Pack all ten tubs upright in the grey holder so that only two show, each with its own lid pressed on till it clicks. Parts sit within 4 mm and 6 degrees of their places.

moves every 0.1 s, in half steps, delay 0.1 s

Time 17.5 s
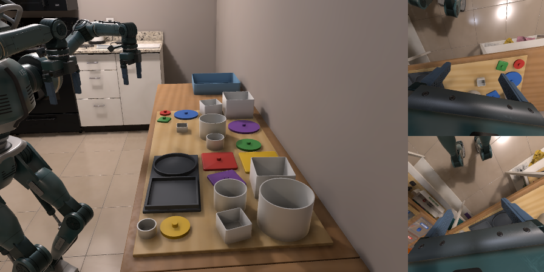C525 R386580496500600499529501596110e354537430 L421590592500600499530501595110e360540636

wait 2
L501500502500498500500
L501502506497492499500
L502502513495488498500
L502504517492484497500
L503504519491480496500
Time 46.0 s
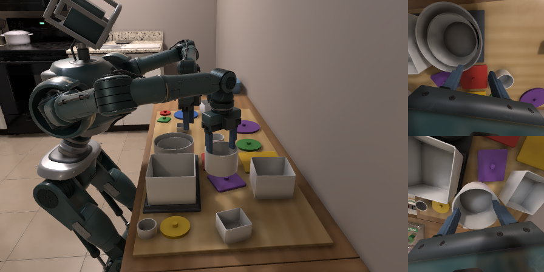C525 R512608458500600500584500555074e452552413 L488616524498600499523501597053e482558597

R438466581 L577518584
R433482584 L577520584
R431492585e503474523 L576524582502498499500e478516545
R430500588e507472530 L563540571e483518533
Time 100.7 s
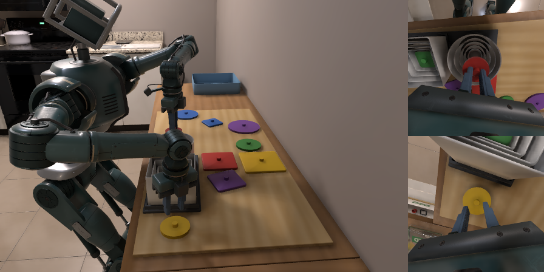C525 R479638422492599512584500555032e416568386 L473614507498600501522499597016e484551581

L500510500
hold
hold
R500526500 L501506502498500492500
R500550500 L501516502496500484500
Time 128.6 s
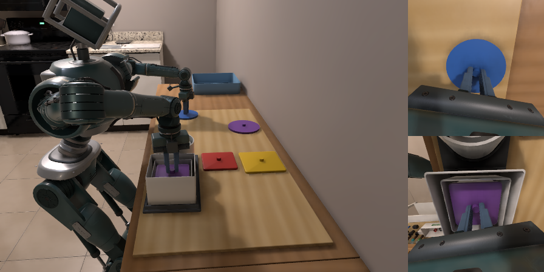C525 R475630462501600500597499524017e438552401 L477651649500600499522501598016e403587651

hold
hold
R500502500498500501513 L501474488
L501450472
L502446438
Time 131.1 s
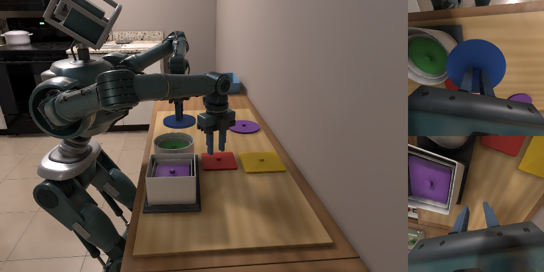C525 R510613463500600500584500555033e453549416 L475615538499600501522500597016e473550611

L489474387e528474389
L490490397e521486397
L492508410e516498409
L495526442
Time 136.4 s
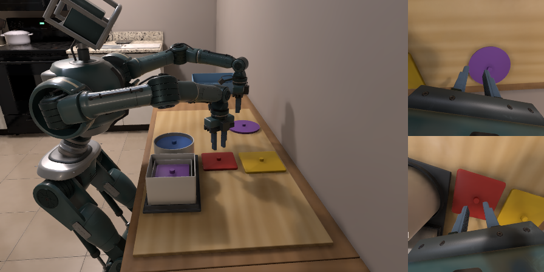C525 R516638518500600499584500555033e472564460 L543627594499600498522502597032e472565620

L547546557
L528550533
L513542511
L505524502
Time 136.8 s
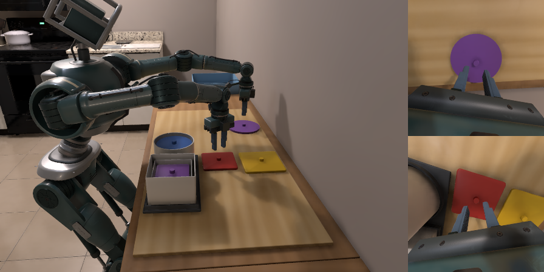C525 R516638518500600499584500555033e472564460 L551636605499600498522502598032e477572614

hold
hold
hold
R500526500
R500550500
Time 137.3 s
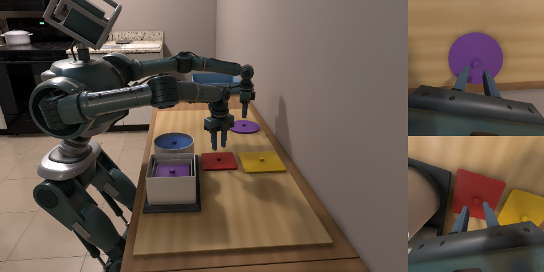C525 R516638518500600499584500555033e472564460 L552638605500600499522502597032e478574613

R500556500
R500544500
R500530500
R500518500500500500476
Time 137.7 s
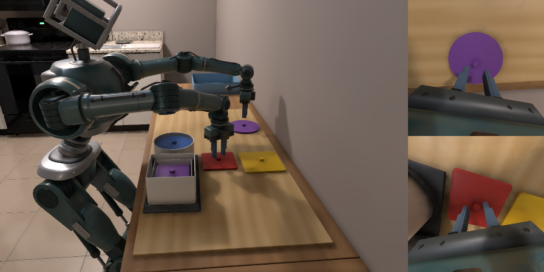C525 R516648518500600499584500555033e473569461 L552638605500600499522501598032e478573613

R500508500
R500504500
hold
hold
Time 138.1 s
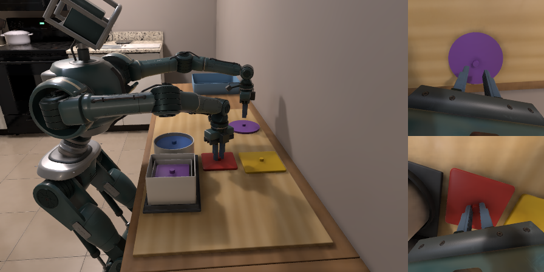C525 R516650518500600499584500555018e473571461 L552638605500600499522501598032e478573613

hold
R499474498
R499444498
R497414495 L499500498
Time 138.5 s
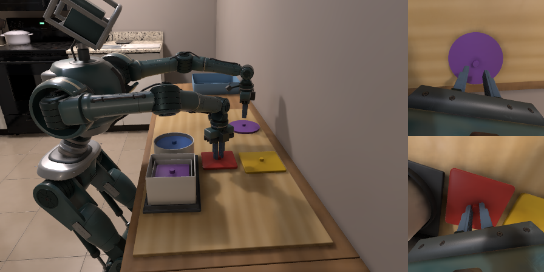C525 R516647518500600499584500555017e473570461 L552638605500600499522501598032e478574613

R494400492
R487394484 L500500500
R483394475e481434467
R473400465
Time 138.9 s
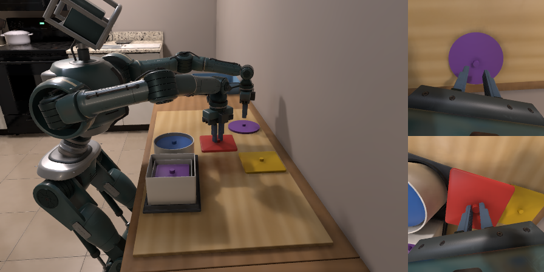C525 R514626515500600499584500555017e471559457 L552638605500600499522501598032e478574613

R464410451
R453430434500502500500
R445452423
R438474415
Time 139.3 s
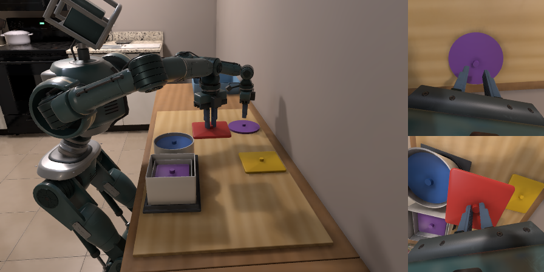C525 R507610506501600500584500554017e465547444 L552638605500600498522502598032e478573613

R434494410499502503500e451482408
R434510410
R434518410498502501500
R436522409498502501500
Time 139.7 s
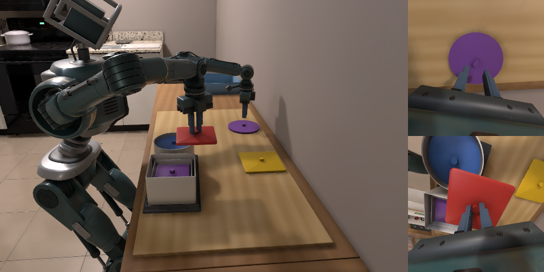C525 R492608486500600500585500553017e455543424 L552638605500600498522502598032e478573613

R436522411
R439522417501502502500e433518426
R446522426e433518435
R461522446498502501500
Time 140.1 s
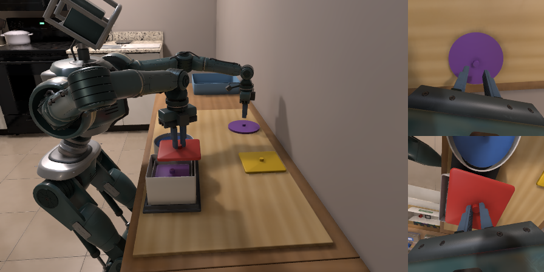C525 R479613468500600500585500552017e442546407 L552638605500600498522502598032e478573613

R476522467498502501500
R490516485
hold
R500500500
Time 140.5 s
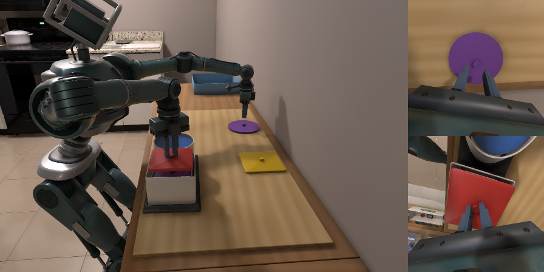C525 R475616461500600500586500551017e435549400 L552638605500600499522501598032e478574613

hold
R501502502 L500504500
R500514500 L500526500
R500528500 L499550498
R500532500 L499554498
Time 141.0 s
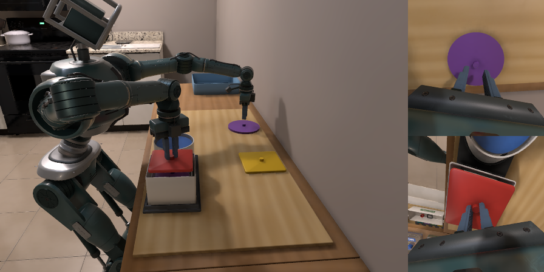C525 R475618462500600499586500551017e435550400 L552642605500600499522501598032e478574613

R501530502 L500544500
R501524502 L500528500e502506495
R500524500 L500518500500500500476
R500528500 L502508499
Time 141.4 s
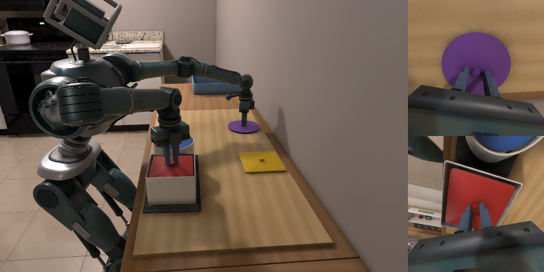C525 R475624462500600499586500551017e437552400 L552650605500600499522501598032e479579612

R500530500 L500506500
R500524500
R500522500
R500512500
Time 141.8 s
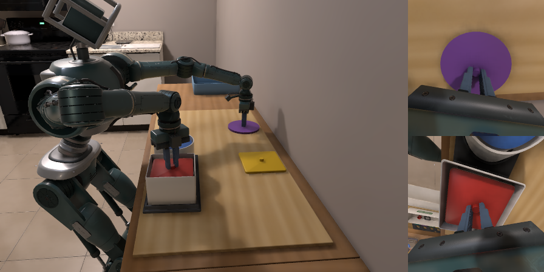C525 R475626462501600499586500552017e438553400 L551651605500600498522502598016e479579611

R498504501
R498502501
hold
hold
R500500500500500500500
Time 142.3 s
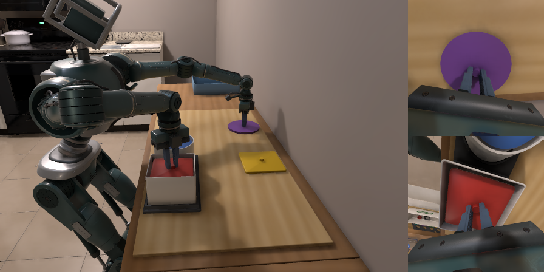C525 R475626462501600499586500552017e438553400 L552651605500600498522502598016e479579611

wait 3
R500500500500500500512 L498472496
L493442490
L476420472
R502496499 L459418451
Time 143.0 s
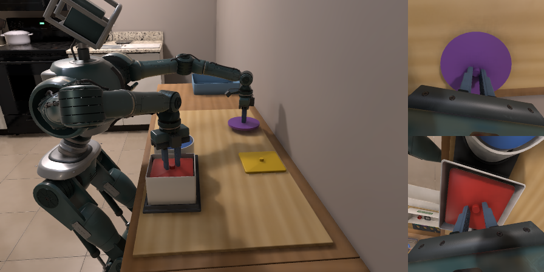C525 R475626462501600499586500552029e438553400 L551643603500600499522501598016e478576613

R502472495501500502500 L445430432e471450535
R507448483 L434450419
R522450451 L428466413
R538466417500500500531 L427472411
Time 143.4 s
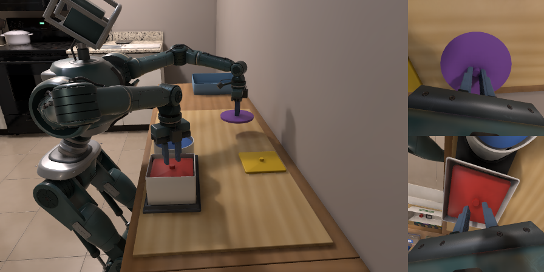C525 R476619459500600500586500552029e436552399 L539630589500600499522501597016e472566620

R546484398 L427476410e491478505
R548492392 L427476410e496476497
R549494394 L427476411e503478489
R549494394 L428476409e509480482
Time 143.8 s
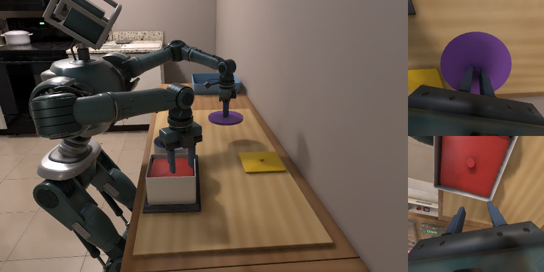C525 R486616438499600500586500552055e427555393 L524624570500600499522501598016e470562622

R549494394 L427478407e512478476
R547494395 L427476410e514476470
R545494400 L427476410e517474462
R542496411 L427476411e518474457
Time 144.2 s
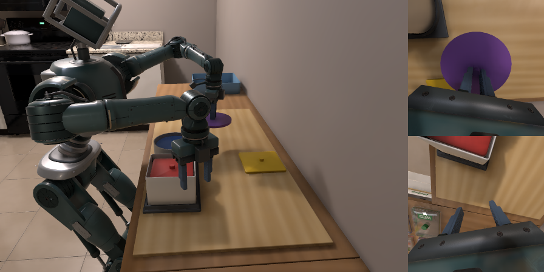C525 R496614417499600500586500552060e425558391 L508620551499600500522500597016e472557617

R532496432 L427478411e521474449
R523498452 L427476411e520472443
R512500476 L427476411e520472434
R504500491499500498500 L430476412e517470428
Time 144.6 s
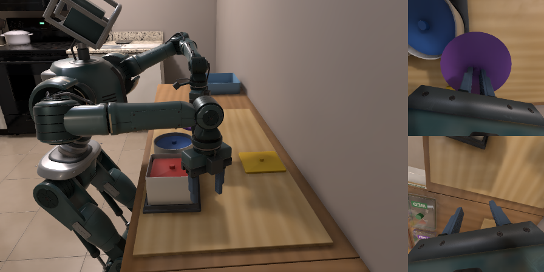C525 R502613404499600500586500552060e428558392 L494615533499600500522500597016e476551607

L429476410e514470423
L427480411e512472418
L434494419e509482421
R501500502 L444512430e508490428
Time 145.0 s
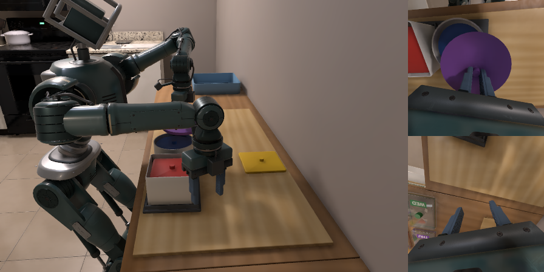C525 R502613403500600500586500552060e428558392 L479610515499600500522500597016e479545591

L465528457
L483534480
L495524496
L499510498
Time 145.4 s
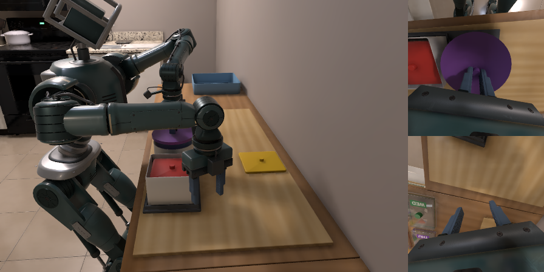C525 R502613403500600500586500552060e428558392 L472616507499600500522500598016e481545579

hold
hold
L501510502
L501520502
L501526502
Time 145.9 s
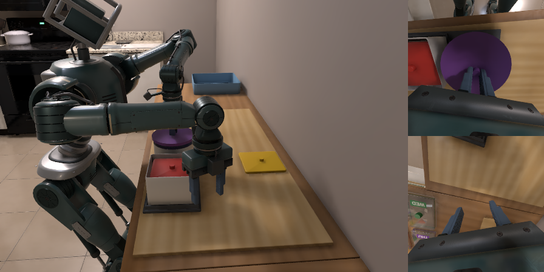C525 R502613403500600500586500552060e428558392 L472617507499600500522500598016e482546579

L500526500
L500528500
L500530500
L500528500
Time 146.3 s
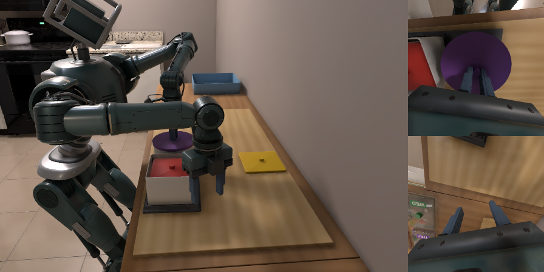C525 R502613403500600500586500552060e428558392 L472622507499600500522500598016e483548578

L501524502
L501514502
L501502502
L501500502
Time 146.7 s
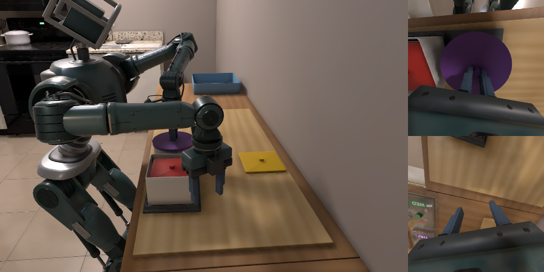C525 R502613403500600500586500552060e428558392 L472622507499600500522500598016e483549578

hold
hold
hold
L500500500500500500513
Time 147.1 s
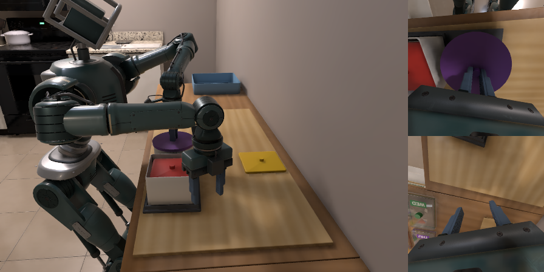C525 R502613403500600500586500552060e428558392 L472622507499600500522500598016e483549579

hold
hold
hold
L500494500
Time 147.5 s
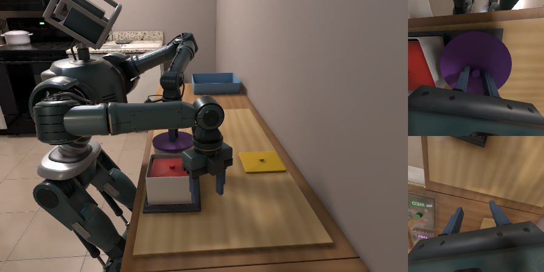C525 R502613403500600500586500552060e428558392 L472622507499600500522500598029e483549579

L505470502
L517446502e488472511
L552452505500500496500
L590476508498500492503
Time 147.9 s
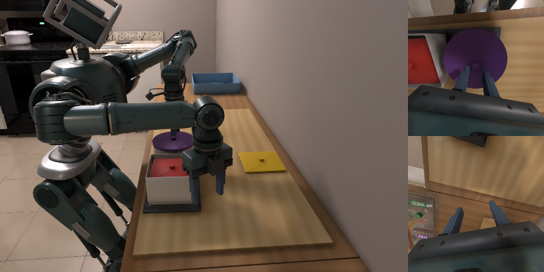C525 R502613403500600500586500552060e428558392 L475615507499600500522501598029e482546580

L612504512498500492500
L615524513498500492500
L615532513499500489500e511528503
L616534512499500489500e510528497
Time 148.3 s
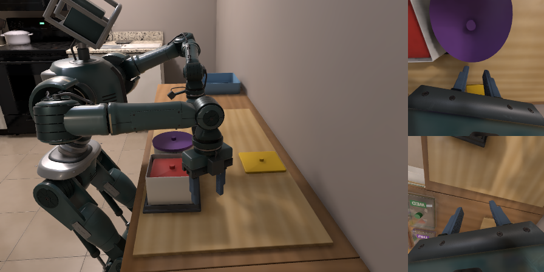C525 R502613403500600500586500552060e428558392 L497617509505600498522501598032e483549583

L616534512497500490500e510528493
L616534510497500490500
L616532510496500488500
L616534510496500488500
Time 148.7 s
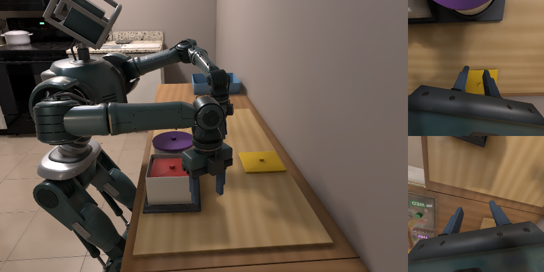C525 R502613403500600500586500552060e428558392 L522623512511599497522501598032e485555582

L616534510499500489500
L613534510499502489500e509542457
L607536508497502490500e505542453
L597536509497500490500
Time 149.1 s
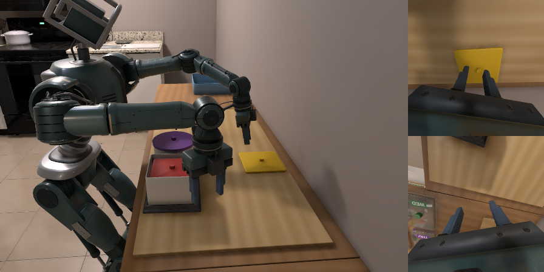C525 R502613403500600500586500552060e428558392 L545630515518598495522501597032e487565575

L567536504498500492500
L538532500499500494500
L515520499
hold
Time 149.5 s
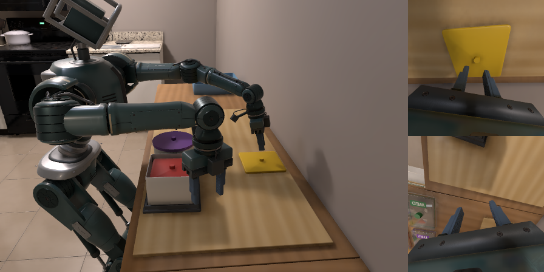C525 R502613403500600500586500552060e428558392 L558637516522597494522501598032e488573567

L501502497
hold
hold
L500526500
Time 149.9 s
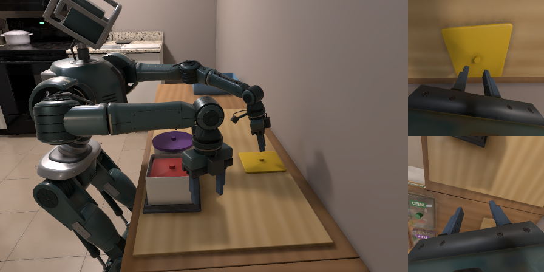C525 R502613403500600500586500552060e428558392 L558638516522597494522501598032e488574566

L500550500
L499556498
L500544500
L500530500
